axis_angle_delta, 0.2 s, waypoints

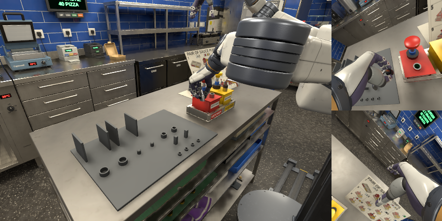R 622 -124 445, 0 0 -100, 100 0 0, 96, tips 15 -12 123, 21 106 124, 4 106 125, -13 107 122, -28 104 102. L 462 186 144, -6 -18 -98, -100 -5 7, 14, tips 15 -31 123, 24 -61 126, 6 -59 125, -10 -43 56, -22 -42 51. Base. Camera 199 843 421, 50 -74 -45, -83 -56 0

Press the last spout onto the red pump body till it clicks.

right position: 0.1 -0.1 0.0; rotation: 0.98 0.21 0.05 0.1
left position: -0.6 -3.6 1.1; rotation: 0.25 0.00 0.97 19.1; gripper: 0.0; thumb: 0.4 -2.6 -1.1; index: -0.3 1.6 -0.6; middle: -0.1 1.2 -0.6; ring: -0.1 0.0 0.0; little: 0.0 0.0 0.0
